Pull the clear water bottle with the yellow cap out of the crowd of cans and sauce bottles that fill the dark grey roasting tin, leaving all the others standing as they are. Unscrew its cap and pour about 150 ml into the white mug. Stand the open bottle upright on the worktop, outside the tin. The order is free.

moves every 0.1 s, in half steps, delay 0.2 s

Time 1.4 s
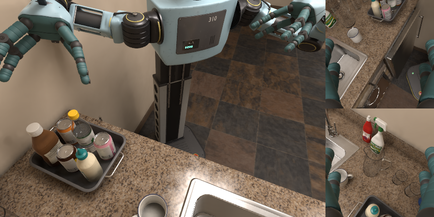C548 R451550314507546411404480482112t519434631i519566631m481566631r481434631e412566417 L576562369420554474485523596112t519566631i519434631m481434631r481566631e650590423

R501498503 L501500503
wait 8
R499500502500502500500t500501500i500499500m500499500r500501500
R487502494502514494500t500512500i500488500m500488500r500512500
R472508484504528491500
R463512480507538486500t500511500i500489500m500489500r500511500
R459516479507542486500t500511499i500490499m500490499r500510499
R460520485507544486500t500511497i500490499m500490499r500510499
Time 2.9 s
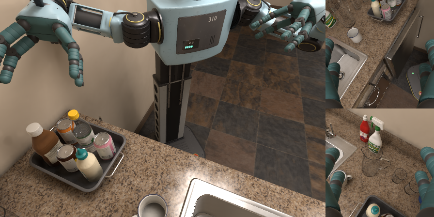C548 R448551313502547412402483489097t519444632i519557632m481557632r481443632e412565417 L576562370420554474485523596112t519566631i519434631m481434631r481566631e650590423

R459522489507544486500t500511492i500489495m500489495r500511495
R460526495507544483500t500517484i500488488m500488488r500512488
R462528499507544483500t500515484i500483483m500483483r500517483
R465532505507546486500i500486484m500486484r500514484
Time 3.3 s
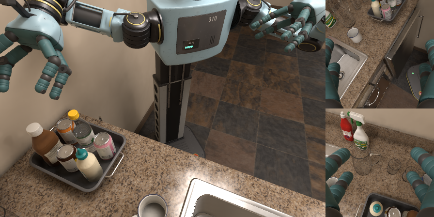C548 R441555309484552416401492514072t519457628i519545630m481545630r481455630e413560413 L576562369420554474485523596112t519566631i519434631m481434631r481566631e650590423

R467534509507544486500i500495494m500495494r500505494
R468536515507544486500t500501498i500496495m500496495r500504495
R469540518508544484500t500505498i500493498m500493498r500507498
R473542523508544484500t500500499i500498497m500498497r500502497e501496481
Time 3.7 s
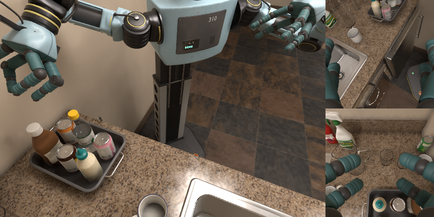C548 R434561309468558425408501540041t519472613i519529614m481529614r481471614e414557411 L576562369420554474485523596112t519566631i519434631m481434631r481566631e650590423

R475544526508544484500t500506497i500492496m500492496r500508496e501498481
R480546530508544484500t500498500i500502499m500502499r500498499e501496484
R482550534508544484500t500498501
R485552536508544484500
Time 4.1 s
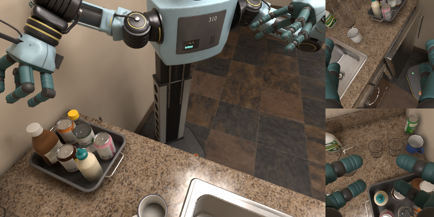C548 R428568312456565438422507563034t519475611i519525611m481525611r481475611e414556408 L576562369420554474485523596112t519566631i519434631m481434631r481566631e650590423

R488552540510544485500
R492554543510544485500
R496556545508544484500
R499558548508544484500
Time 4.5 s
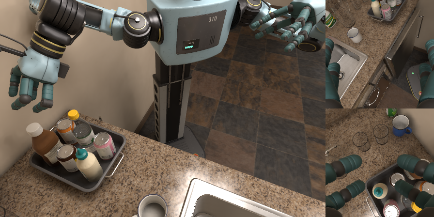C548 R425578318448572455443510581038t519473612i519527611m481527611r481473611e414554407 L576562369420554474485523596112t519566631i519434631m481434631r481566631e650590423

R501558549507544486500e503490495
R505560549510544485500e506480499
R509562552508544484500e507480500
R515564553508544484500e511476498
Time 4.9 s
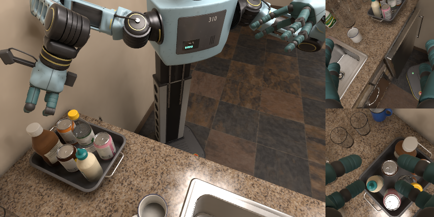C548 R424588327445579473468510594038t519473612i519527611m481527611r481473611e415553406 L576562369420554474485523596112t519566631i519434631m481434631r481566631e650590423

R517564553508544484500e509478497
R520564552508544484500
R522564553508544484500
R525564553508542484500
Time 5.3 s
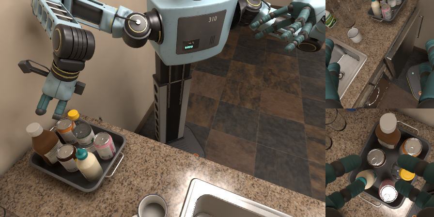C548 R426600336448585491495507600038t519473612i519527611m481527611r481473611e416549407 L576562369420554474485523596112t519566631i519434631m481434631r481566631e650590423

R524558547507538486500
R518538531505526489500
R510518517
hold
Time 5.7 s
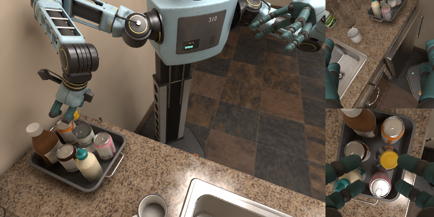C548 R431611345456590508521502598038t519473612i519527611m481527611r481473611e416549406 L576562369420554474485523596112t519566631i519434631m481434631r481566631e650590423

hold
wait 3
R499498504
hold
hold
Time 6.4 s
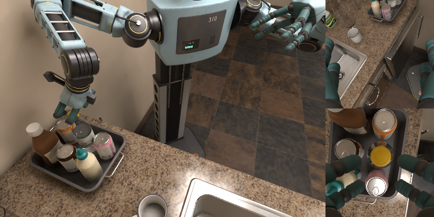C548 R432614346459591511526500596038t519473612i519527611m481527611r481473611e416549405 L576562369420554474485523596112t519566631i519434631m481434631r481566631e650590423

hold
R497520505
R494542506
R495556504
R498554503
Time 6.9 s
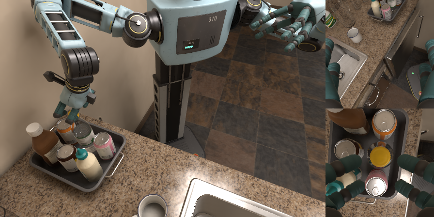C548 R432615347459591511526500597038t519473612i519527611m481527611r481473611e416549406 L576562369420554474485523596112t519566631i519434631m481434631r481566631e650590423

R499536504
hold
R501502503
hold
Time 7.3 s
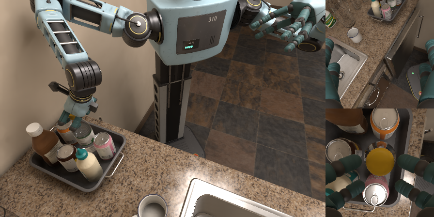C548 R431624347459590512526500596038t519473612i519527611m481527611r481473611e416550403 L576562369420554474485523596112t519566631i519434631m481434631r481566631e650590423

hold
Rt500503498i500496498m500496498r500504498
Rt500509498i500490498m500490498r500510498
Rt500510498i500490498m500490498r500510498
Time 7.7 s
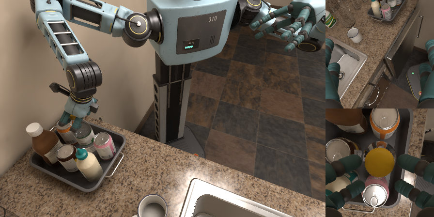C548 R431624347459591511526500597038t519473612i519527611m481527611r481473611e416550403 L576562370420554474485523596112t519566631i519434631m481434631r481566631e650590423

Rt500510499i500490499m500489499r500511499
Rt500504497i500494496m500496497r500504497
R501500503t500510491i500483487m500488490r500512490
Rt500515486i500475477m500483483r500517483
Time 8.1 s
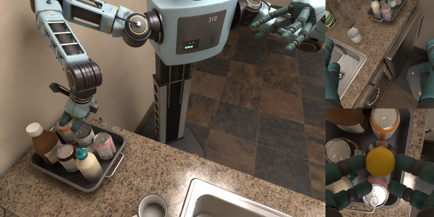C548 R431624347459591511526500597026t519480611i519522611m481516609r481484609e416550403 L576562369420554474485523596112t519566631i519434631m481434631r481566631e650590423

Rt500517486i500475476m500483484r500517484
Rt500519486i500473476m500489492r500511492
Rm500492495r500508495
hold
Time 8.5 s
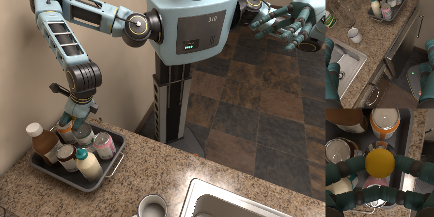C548 R431625347459591511526500597023t519481608i519520609m481505600r481495600e416550403 L576562369420554474485523596112t519566631i519434631m481434631r481566631e650590423

hold
hold
hold
hold
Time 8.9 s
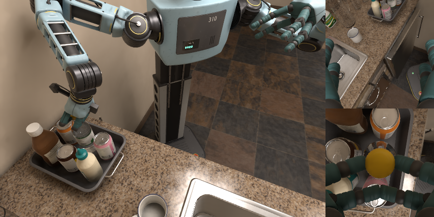C548 R431625347459591511526500597023t519481608i519520609m481505601r481495601e416550403 L576562369420554474485523596112t519566631i519434631m481434631r481566631e650590423

Rt500518487i500474476m500491493r500509493
hold
hold
hold
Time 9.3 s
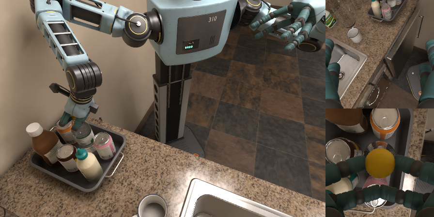C548 R431625347459591511526500597023t519481608i519520609m481505602r481495602e416550403 L576562369420554474485523596112t519566631i519434631m481434631r481566631e650590423

hold
hold
hold
hold
hold
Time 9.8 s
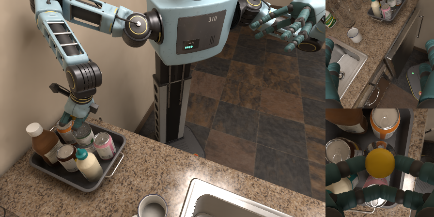C548 R431625347459591511526500597023t519481608i519520609m481505602r481495602e416550403 L576562369420554474485523596112t519566631i519434631m481434631r481566631e650590423

R502496504
hold
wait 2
R502490504 L494512501499498504500t500488500i500512500m500512500r500488500
R502480504 L485526497500496507500
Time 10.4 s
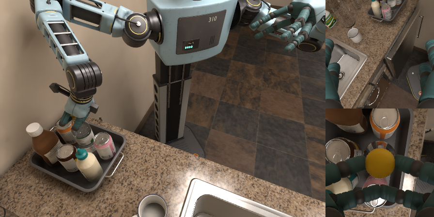C548 R431625347459591511526500597023t519481608i519520609m481505602r481495602e416550403 L576562369420554474485523596112t519566631i519434631m481434631r481566631e650590423

R502464504 L474544492499494512500t500489500i500511500m500511500r500489500
R502450501 L466558489500492514500t500491499i500510499m500510499r500490499
R503430502 L461568486499492519500t500491501i500513502m500513502r500487502
R503416502 L458574484501490520500t500497500i500503500m500503500r500497500
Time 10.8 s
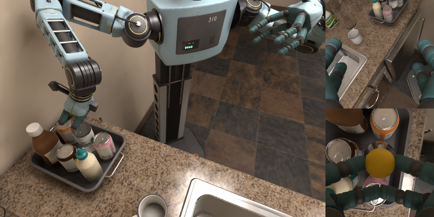C548 R431622347459591511526500597023t519481608i519520609m481505602r481495602e416549404 L574566368419551473482523596093t519554631i519445631m481445631r481555631e650594425

R506402502500502500500e509480511 L458576484500490522500t500490500i500515500m500515500r500485500
R513394499500506500500e519462503 L455576484498490521500t500478498i500533495m500533495r500467495
R525396495500510500500e530446491 L455578484498490521500t500495500i500506500m500506500r500494500
R540404491500516500500e536438479 L456578482501490520500t500509499i500488499m500488499r500512499
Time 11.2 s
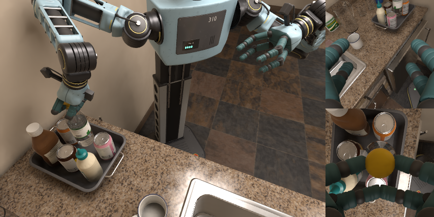C548 R431609347459591511526500596023t519481608i519520609m481505602r481495602e417547407 L566578365415542468474520595075t519546632i519455632m481455632r481545632e648604430

R553420485502520501500e534446460 L456578482501490520500t500515500
R566434482502526501500e534456446 L456578482501490520500
R576454477500532500500e541458436 L456578482501488520500
R588472473500538500500e548458429 L456578482501488520500
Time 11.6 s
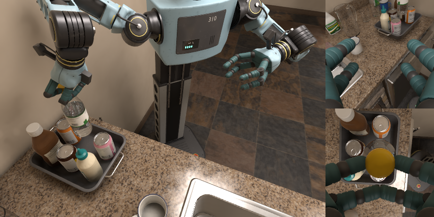C548 R437592345460591514534500594023t519481608i519520609m481505602r481495602e423538405 L558592361412531463467516593071t519545631i519458631m481458631r481542631e644614435

R597490471500542500500e557458423 L455578484499488519500i500499500m500499500r500501500
R603502469500544500500 L454578483498490521500
R606510468498546499500 L455578481499490519500
R608512469498546499500e557490420 L455576481501490520500
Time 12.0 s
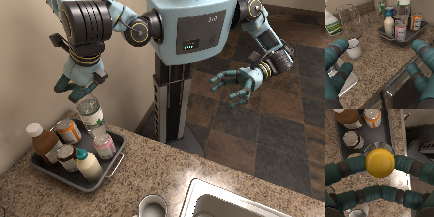C548 R451586340463590523553500585023t519481608i519520609m481505602r481495602e431530393 L549605357412520457459511590079t519548631i519453631m481453631r481547631e638623439

R606512472498546499500t500518488i500474475e547506420 L453574480501490520500
R603512476499546497500e542514424 L450568481500490517500
R601512479499546497500e542516432 L447560479500490514500
R602512485499546497500e540518438 L446550476499492512500
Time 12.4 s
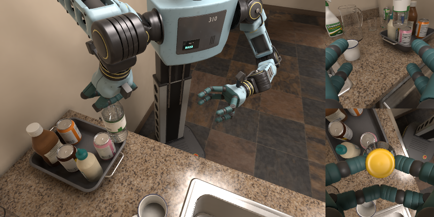C548 R470587335470590531574501568023t519481608i519520609m481505602r481495602e442527379 L541619353413509452453505588079t519548631i519452631m481452631r481548631e629632443

R602512492498546499500e535522444 L446538473500494510500
R601512501498546499500e529524450 L447526471500496507500
R596510507498546499500e525526456 L447518471
R592510514499544497500e520526463 L450510471501498503500
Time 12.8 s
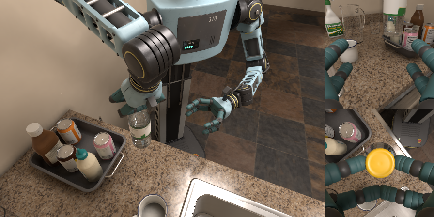C548 R489590331480590538589501545023t519481609i519520609m481505602r481495602e449529367 L532628348414502448448501586079t519548631i519452631m481452631r481548631e618638442

R583508517499540497500e521518473 L451504472
R571508519499534497500e517512478 L452500475
R559504520498528499500e512512482 L455498474
R547504520500524500500 L454498476
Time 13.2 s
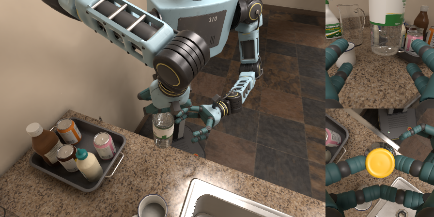C548 R505592333490590542598501522023t519481609i519520609m481505602r481495602e454533361 L522631342415500447447500585079t519548631i519452631m481452631r481548631e610640436

R535502516500518500500 L453498473
R524500511501512498500 L455498474
L458498476
R507498504498504499500 L465498481
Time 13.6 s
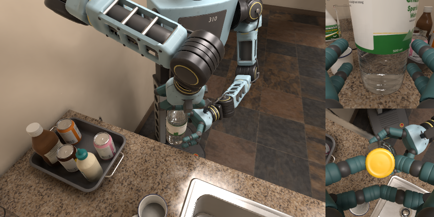C548 R514593336496590542600501507023t519481609i519520609m481505602r481495602e456534358 L514631337415500447447500585079t519548631i519452631m481452631r481548631e603640429

R502498504 L477498487
hold
L499498502
hold
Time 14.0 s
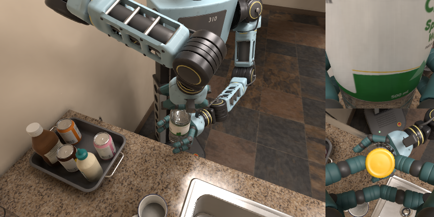C548 R516593336498591542600500504023t519481609i519520609m481505602r481495602e456534359 L507631333415500447447500585079t519548631i519452631m481452631r481548631e598639425

hold
hold
hold
L501498506
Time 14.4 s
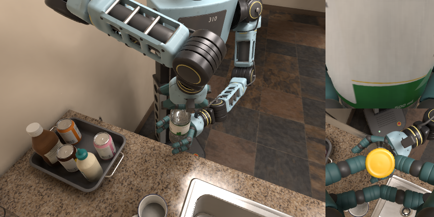C548 R516593336498591542600500504023t519481609i519520609m481505602r481495602e456534359 L507631333415500447447500585079t519548631i519452631m481452631r481548631e597639424

L503498507
L503498507
hold
hold
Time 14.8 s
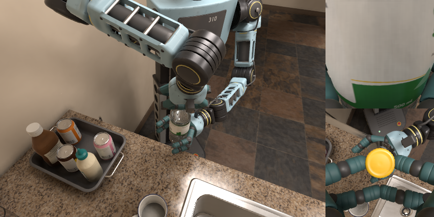C548 R516593336498591542600500504023t519481609i519520609m481505602r481495602e456534359 L507631333415500447447500585079t519548631i519452631m481452631r481548631e598639424

hold
hold
Lt500495500i500506500m500506500r500494500
hold
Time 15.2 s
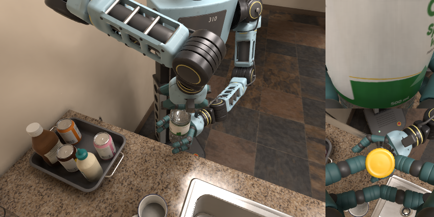C548 R516593336498591542600500504023t519481609i519520609m481505602r481495602e456534359 L507631333415500447447500585079t519548631i519452631m481452631r481548631e598639424

Lt500495500
Lt500495500i500505500m500505500r500495500
Lt500495500i500505500m500505500r500495500
Lt500495500i500505500m500505500r500495500
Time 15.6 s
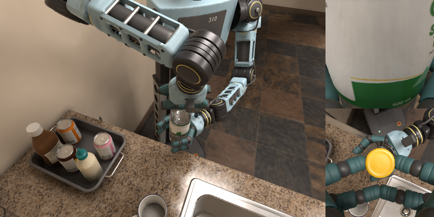C548 R516593336498591542600500504023t519481609i519520609m481505602r481495602e456534359 L507631333415500447447500585070t519543631i519457631m481457631r481543631e598639424

Lt500495500i500505500m500505500r500495500
Lt500495500i500505500m500505500r500495500
Lt500495500i500505500m500505500r500495500
Lt500495500i500505500m500505500r500495500
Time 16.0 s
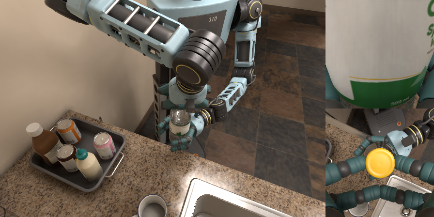C548 R516593336498591542600500504023t519481609i519520609m481505602r481495602e456534359 L507631333415500447447500585059t519537631i519462631m481462631r481538631e598639424

Lt500495500i500505500m500505500r500495500
Lt500495500i500505500m500505500r500495500
Lt500495500i500505500m500505500r500495500
Lt500495500i500505500m500505500r500495500
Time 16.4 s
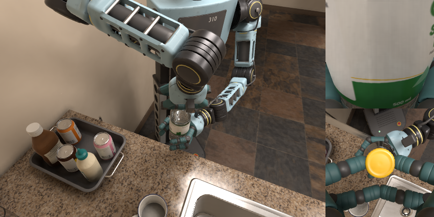C548 R516593336498591542600500504023t519481609i519520609m481505602r481495602e456534359 L507631333415500447447500585047t519531631i519468631m481468631r481532631e598639424

Lt500495500i500505500m500505500r500495500
Lt500495500i500501500m500505500r500495500
Lt500498499i500504499m500504499r500496499
Lt500496499i500509498m500508498r500492498
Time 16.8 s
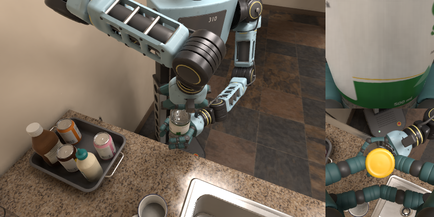C548 R516593336498591542600500504023t519481609i519520609m481505602r481495602e456534359 L507631333415500447447500585036t519525631i519473631m481473631r481527631e598639424

Lt500495499i500511498m500508498r500492498
Li500508499
Ri500474474 Li500503500r500497500
Lm500502500
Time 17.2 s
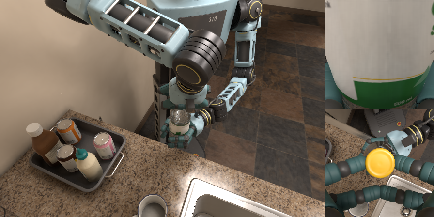C548 R516593336498591542600500504023t519481609i519520609m481505602r481495602e456534359 L507631333415500447447500585025t519521630i519479630m481480630r481520630e598639424

Lm500501500
hold
hold
hold
hold
hold
hold
hold
hold
Li500502499
hold
hold
Li500501500
Lt500499499
hold
hold
hold
Lr500498499
hold
hold
Lr500499500
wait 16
Lt500500501
hold
hold
Lt500499500
hold
hold
hold
hold
hold
hold
hold
hold
hold
hold
hold
Rt500517488i500474473
hold
hold
hold
hold
hold
Lt500499499
hold
hold
hold
hold
hold
hold
hold
hold
Lt500487500i500512498m500511498r500488498
Lt500485499i500513497m500513497r500486496
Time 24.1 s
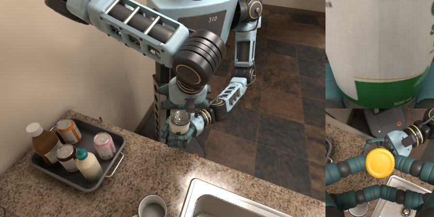C548 R516593336498591542600500504023t519481609i519520609m481505602r481495602e456534359 L507631333415500447447500585019t519517629i519482629m481482629r481518629e598639424

Lt500488499
Li500509498m500508498r500493498
Lt500493499r500496499
Lr500496499
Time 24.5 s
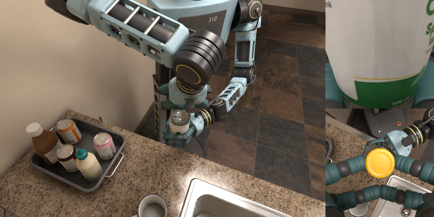C548 R516593336498591542600500504023t519481609i519520609m481505602r481495602e456534359 L507631333415500447447500585007t519510630i519487629m481488628r481510628e598639424

Li500507498
hold
hold
R502498504500486500500
